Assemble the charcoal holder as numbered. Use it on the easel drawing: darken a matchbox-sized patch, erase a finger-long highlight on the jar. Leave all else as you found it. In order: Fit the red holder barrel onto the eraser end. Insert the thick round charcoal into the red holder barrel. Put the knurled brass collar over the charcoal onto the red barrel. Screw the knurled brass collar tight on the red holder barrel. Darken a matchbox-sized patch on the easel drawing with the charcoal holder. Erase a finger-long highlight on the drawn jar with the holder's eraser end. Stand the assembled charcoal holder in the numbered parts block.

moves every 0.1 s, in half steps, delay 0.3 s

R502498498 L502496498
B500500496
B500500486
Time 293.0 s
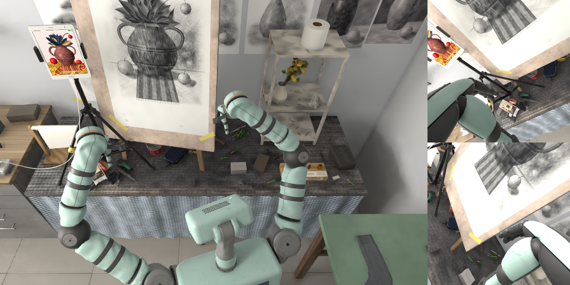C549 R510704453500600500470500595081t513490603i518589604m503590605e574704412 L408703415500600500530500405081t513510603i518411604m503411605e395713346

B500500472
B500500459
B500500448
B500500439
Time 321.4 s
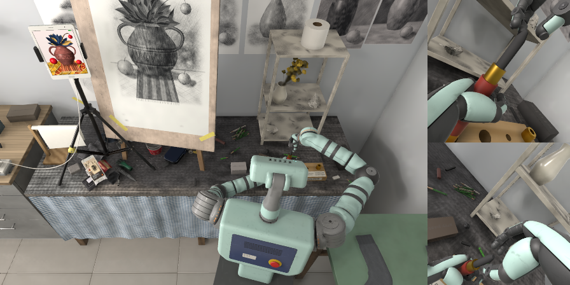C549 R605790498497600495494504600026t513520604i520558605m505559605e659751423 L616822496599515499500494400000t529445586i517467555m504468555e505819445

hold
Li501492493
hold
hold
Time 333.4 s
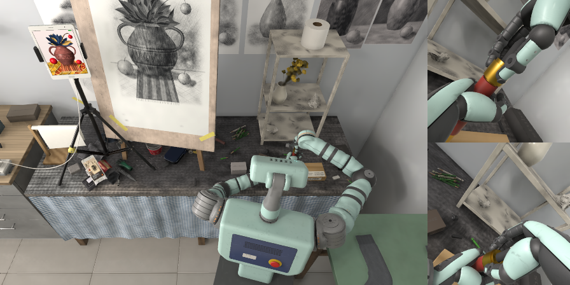C549 R608796498500600498535502593018t511522604i520552605m505555605e655756426 L622811495600509498499496400000t529445586i517467555m505467554e510816446

R498498496498604496500t504523492
R498498496498596496500e401446532
R498496496500562498500
hold
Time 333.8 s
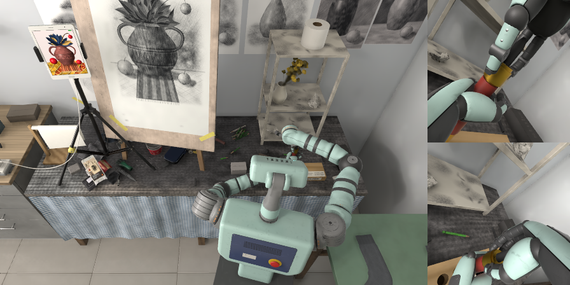C549 R609796498501600497591501540018t512522604i520552605m505554605e638744435 L621811495600509498499496400000t529445586i517467555m505467554e510816446

hold
R500498496500500500500
hold
hold
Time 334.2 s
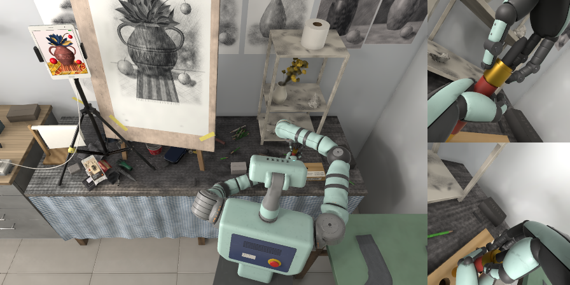C549 R609796498501600497599499514018t513522604i520552605m505554605e630739437 L621810495600509498499496400000t529445586i517467555m505467555e510816447

Rt502518494i498491497m500490496
Rt500506499i499497499m500497499 Lm500492494
Rt500499500i500501500m500501500
Rt500499500i500501500m500501500
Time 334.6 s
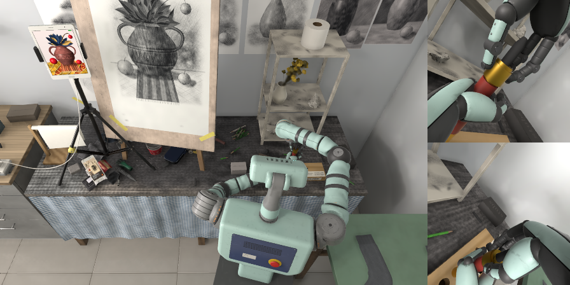C549 R609796498501600497599499514018t513522604i520552605m505554605e630739437 L621811495600509498499496400000t529445586i517467555m505467554e510816446

Rt500498500i500501500m500501500
Rt500498500i500502500m500502500
Rt500496500i500503500m500503500
Rt500498500m500503500
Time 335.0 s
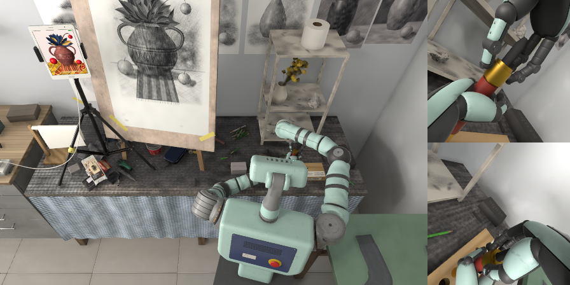C549 R609796498501600497599499514023t513520604i521554606m505557606e630739437 L621811495600509498499496400000t529445586i517467555m504467554e510816447

Ri500502500
Rm500500499
R500496496500496500500i500500499
R500496498500470502500t500501500i499501500
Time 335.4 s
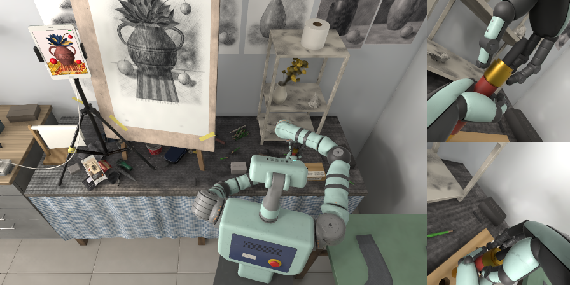C549 R609796498501600497599499514029t512518604i521557606m505560606e630739437 L621811495600509498499496400000t529445586i517467555m504467554e510816447

R500498498500442502500i499502500
R500496498500418502500
R498496498500402504500t500501500m500500501
R500496498502398504500 Lm501492495
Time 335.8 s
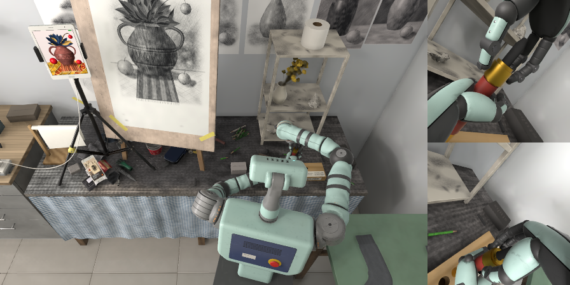C549 R608796498501600497593500536028t513518604i520559605m505559605e636741435 L621811496600509498498496400000t529445586i517467555m504467554e510816447

R500496498502396504500
R498496498500396504500
R498496498500396504500
R498496498500396504500
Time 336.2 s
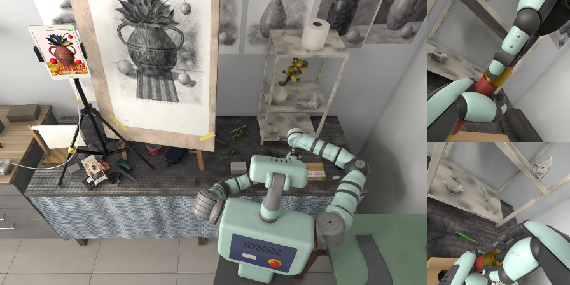C549 R608796498500600498543502590028t513519604i520560605m505559606e654753427 L621811495600509498498496400000t529445586i517467555m505467554e510816447

R500498498500396504500
R500498498500394504500
R498496498500394504500 Lm500492495
R496496498500396504500
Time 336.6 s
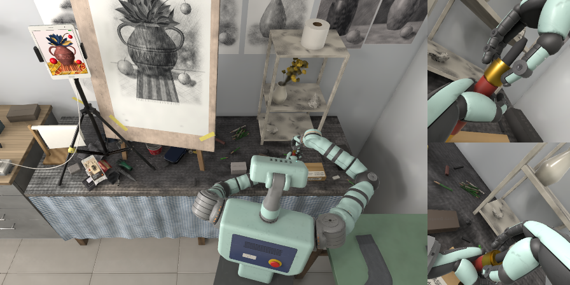C549 R608796498501600497466503594028t513519604i520560605m505559606e662762420 L621811495600509498498496400000t529445586i517467555m505467554e510816447

R496496498500396504500
R496496498500394504500
R496496498500394502500
R498496498500398502500
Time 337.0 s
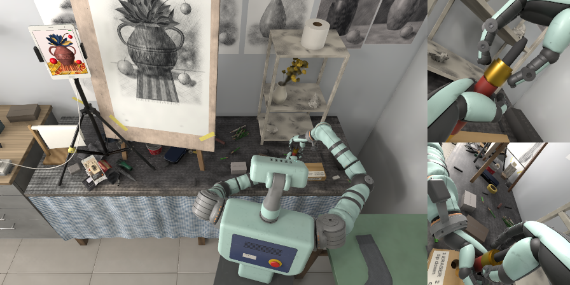C549 R609796498500600497414502551028t513519604i520560605m505559606e659767423 L622811495600509498499496400000t529445586i517467555m505467554e510816447

R498496498500404500500
R496496496502438498500
R496496494502476498500
hold
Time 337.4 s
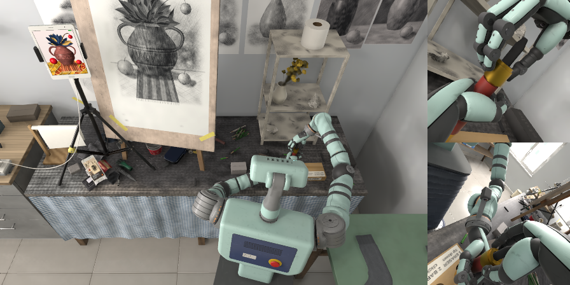C549 R609796498498600497406497467028t513519604i520560605m505559606e635762438 L622811495600509498499496400000t529445586i517467555m505467554e510816447

hold
R500496494
hold
hold
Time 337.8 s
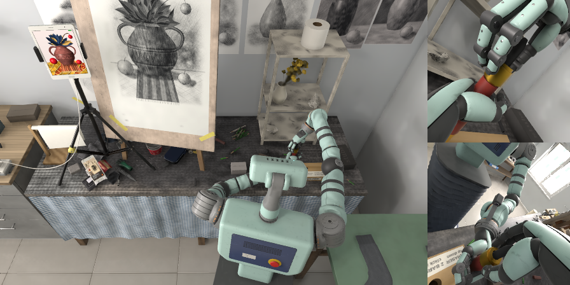C549 R609796498499600497410498457028t513519604i520560605m505559606e630760440 L621811495600509498498496400000t529445586i517467555m505467554e510816447

Rt500505500i500495500m500494500
hold
Rt500505500i500495500m500494500
Rt500499500i500500499m500494500
